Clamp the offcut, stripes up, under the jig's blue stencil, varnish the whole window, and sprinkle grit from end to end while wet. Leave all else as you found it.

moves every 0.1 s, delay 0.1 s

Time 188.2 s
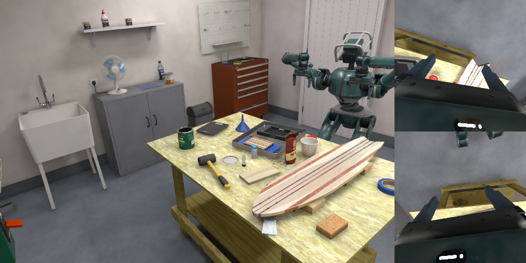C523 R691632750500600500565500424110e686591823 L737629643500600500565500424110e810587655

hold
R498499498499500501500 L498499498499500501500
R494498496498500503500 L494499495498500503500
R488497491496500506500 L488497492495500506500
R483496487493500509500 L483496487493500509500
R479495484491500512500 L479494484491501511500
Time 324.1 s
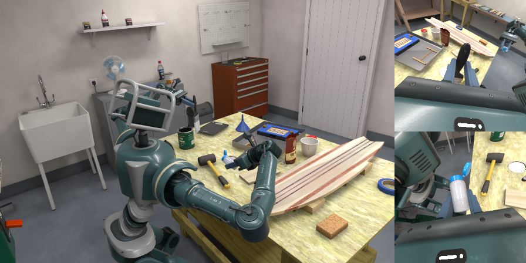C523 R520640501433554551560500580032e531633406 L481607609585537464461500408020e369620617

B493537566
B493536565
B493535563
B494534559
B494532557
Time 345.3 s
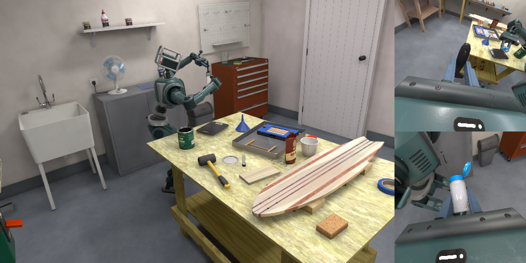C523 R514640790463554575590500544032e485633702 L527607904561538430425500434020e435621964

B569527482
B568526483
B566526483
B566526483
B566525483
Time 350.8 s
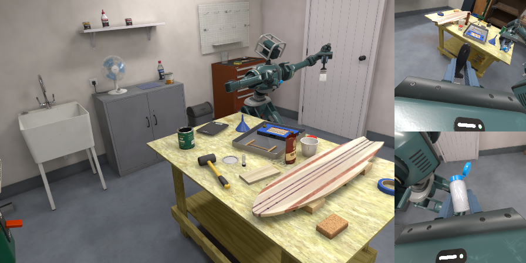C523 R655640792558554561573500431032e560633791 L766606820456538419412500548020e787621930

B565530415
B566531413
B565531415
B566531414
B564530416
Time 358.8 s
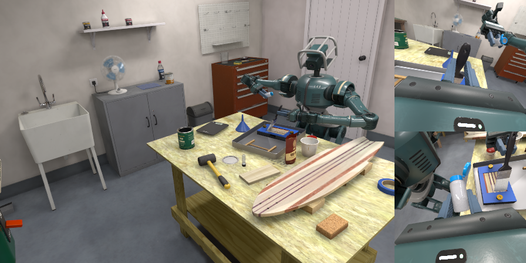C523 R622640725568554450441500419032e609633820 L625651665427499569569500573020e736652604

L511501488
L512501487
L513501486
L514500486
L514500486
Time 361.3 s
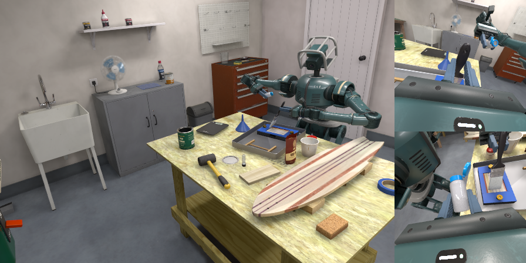C523 R622640725568554450441500419032e609633820 L629646671427499569569500573021e738650604

hold
L499501501499500498500
L498503502498501497500
L498504503497501498500
L498504502498500498500
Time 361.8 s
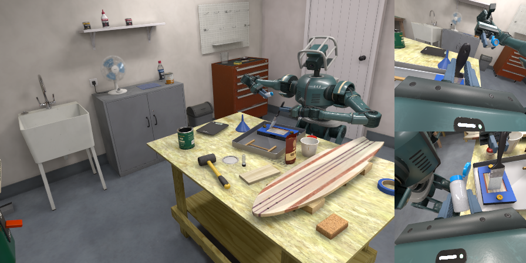C523 R622640725568554450441500419032e609633820 L629647672428502569569500572021e737648603

L499504501499500499500
L500504501
L500504500
L500504500
L500504500
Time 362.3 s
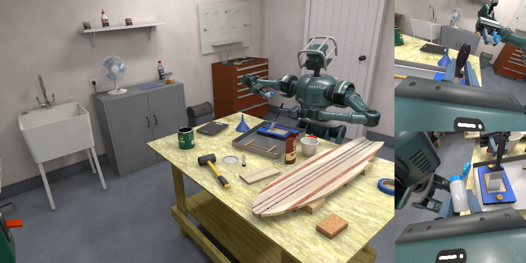C523 R622640725568554450441500419032e609633820 L628649672428505569569500572021e736647603

L500500500
hold
hold
hold
hold
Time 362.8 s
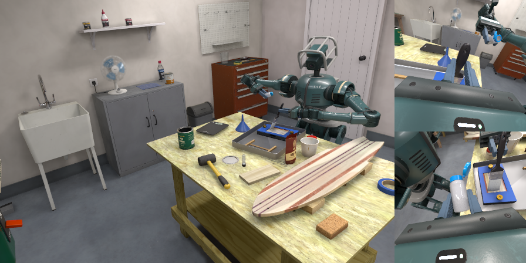C523 R622640725568554450441500419032e609633820 L628650672428505569569500572021e736648603

hold
L502501500
L504501500
L505501498
L506502495
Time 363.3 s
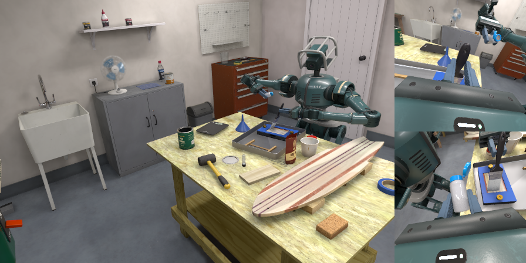C523 R622640725568554450441500419032e609633820 L629650672428505569569500572021e737648603

L508502492
L510501490
L512500489
L513500487
L513500486
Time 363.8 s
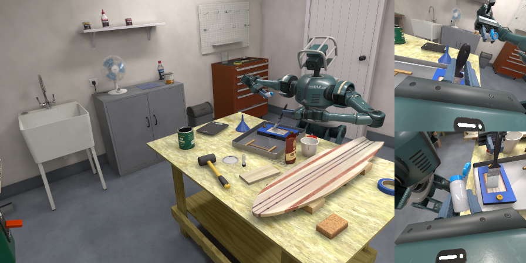C523 R622640725568554450441500419032e609633820 L634650668428504569569500572021e744649603

L513501486
L513500486
L513500486
L513501486500500500500
L513501486
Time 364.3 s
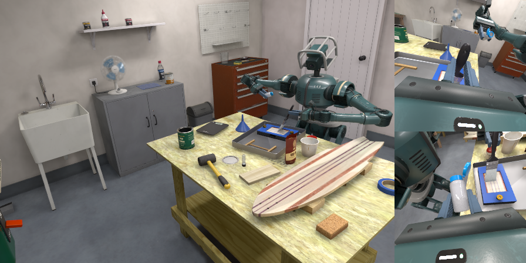C523 R622640725568554450441500419032e609633820 L642650661428505569569500572021e754648605

L512500488
L510500489
L508501491
L506499493
L503492497
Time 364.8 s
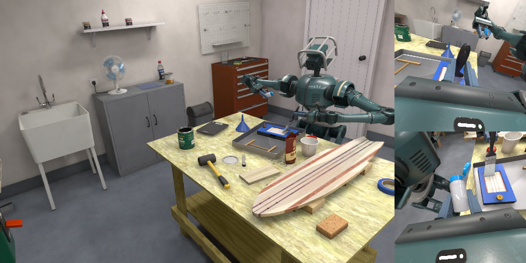C523 R622640725568554450441500419032e609633820 L648651654428504569569500572021e762647606

L499485499
L498479500
L499474501
L501465501
L502458500
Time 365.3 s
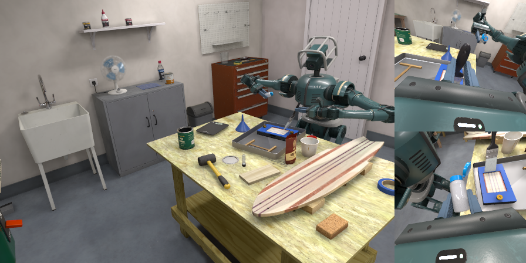C523 R622640725568554450441500419032e609633820 L649640654428505569569500572021e762643606

L502454499e497481498
L503455495499498499500
L507459482496494495500
L511467468494491491500
L515476456492487488500
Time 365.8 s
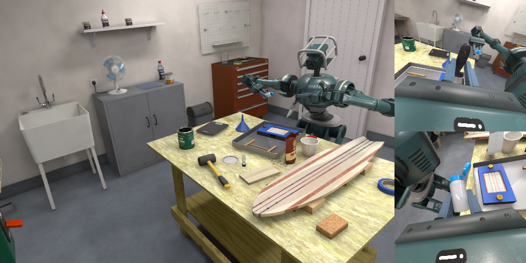C523 R622640725568554450441500419032e609632820 L651616648425511565565499576021e765632606

L518483449491484486500
L518486449491484487500
L516488455492485490500
L511491467494488493500
L507494479496492495500
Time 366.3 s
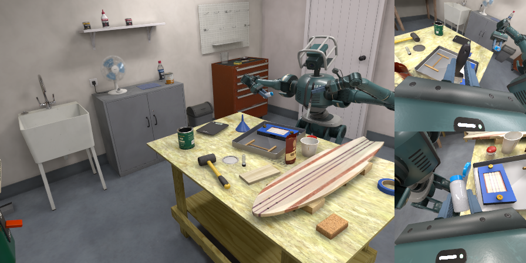C523 R622640725568554450441500419032e609632820 L661608625416536541543499590021e770627609

L503498490
hold
L500500500500500500500
hold
R499501499
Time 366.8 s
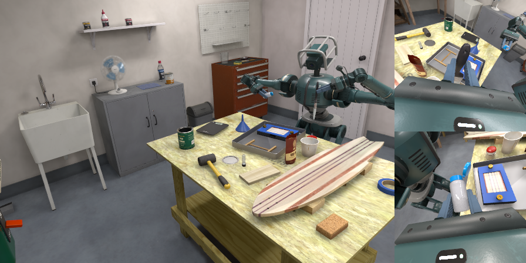C523 R622640725568554450441500419032e609632820 L663607619415541533537500593021e771627609

R496504496502500502500
R492509491504501504500
R486516484507502508500
R481522478509503511500
R478525473510503512500
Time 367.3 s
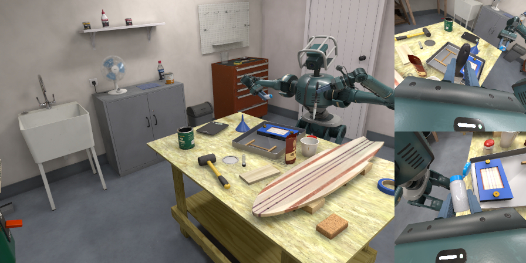C523 R618644721563561453440501420032e605632815 L663607619415541533537500593021e771627609

R477526472511504513500
R477527471512504514500
R477527471512504514500
R478527471512503514500
R481525472511503513500
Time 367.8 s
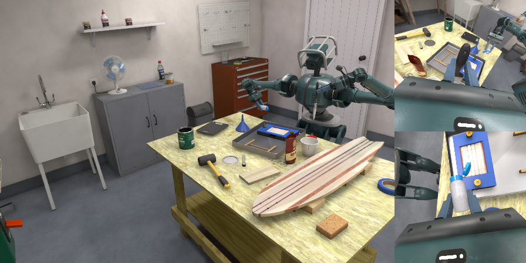C523 R606659705542583465434501424032e595631796 L663607619415541533537500593021e771627609

R488520475511503513500e491490465
R496516481511502512500 Le499500500
R503512485511501512500
R508510488510500511500
R508507491508500508500
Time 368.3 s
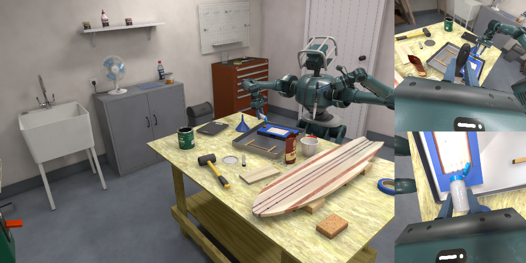C523 R602669692519597482431500427032e591627776 L663606619415541533537500593021e770627609

R506504494505500505500
R507502494503500503500
R507500494502500502500
R503499497
R500499500501500501500
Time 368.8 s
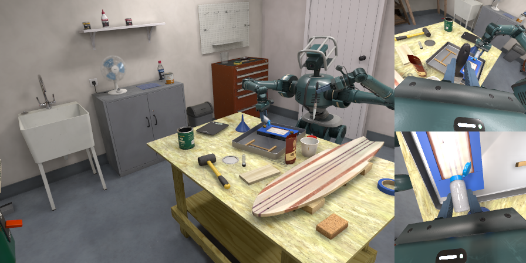C523 R606671688509599491431500427032e591624767 L663607619415541533537500593021e770627609

R507500494
R515500486501500501500
R510499490
R502499497501500501500
R506499493
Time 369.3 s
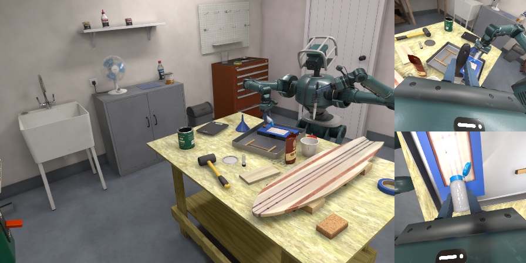C523 R610671685507600493431500428032e592623761 L663607619415541533537500593021e771627609

R514500486501499501500
R510500490
R502499498501500501500
R506499493
R514500486501500501500
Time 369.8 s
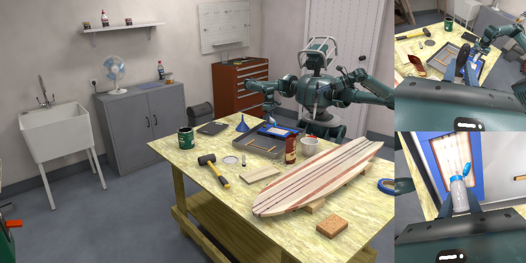C523 R614670681505600495431500427032e593622755 L663607619415541533537500593021e770627609

R510500490
R502499498501500501500
R506499494
R514500485501500501500
R511500489
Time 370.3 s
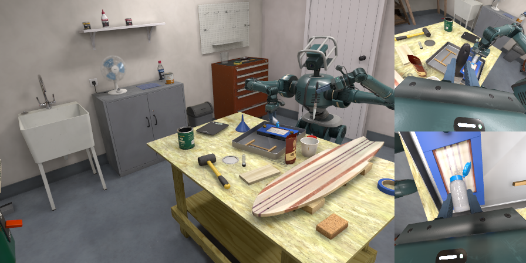C523 R618670677504600496432500427032e594621750 L663607619415541533537500593021e770627609

R502499498501500501500
R501499494
R505500485501500501500
R497500489
R487499497500500501500
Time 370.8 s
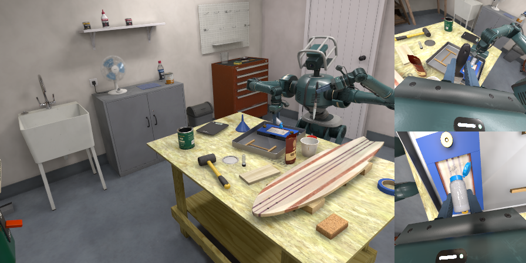C523 R622670671502600499432500427032e597620742 L663607619415541533537500593021e770627609

R491499495500500501500
R499500490501500501500
R494500499501500501500
R486499512501500501500
R490499511501500501500
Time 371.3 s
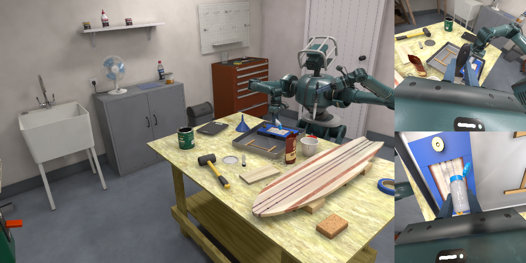C523 R618670668500600500432500427032e598620740 L663607619415541533537500593021e771627609

R498499503501500501500
R494499506501500501500
R486500514501500501500
R490500511501500501500
R498499503501500501500
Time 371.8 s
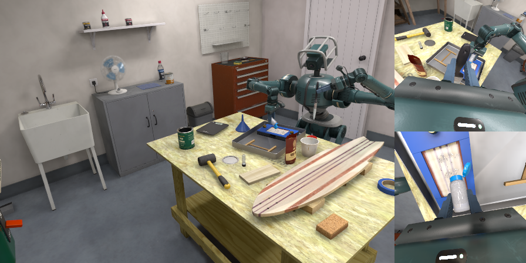C523 R613670673498600501432500427032e596620745 L663607619415541533537500593021e771627609

R493499506502500501500
R485500514
R490500510501500501500
hold
R494499506501500502500
